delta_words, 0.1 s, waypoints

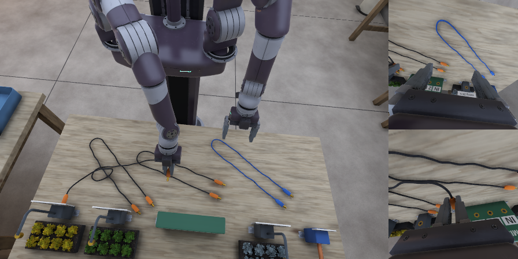R -69 807 223, -3 92 -40, 100 -1 -9, 14. L 197 707 334, -4 94 -34, 99 0 -11, 94. Base. Camera 891, 4 89 45, 100 -4 0

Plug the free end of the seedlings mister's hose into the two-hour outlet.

R right 0 tipaway 0 close 14 L right 1 down 1 near 1 tipaway 0 B518576500
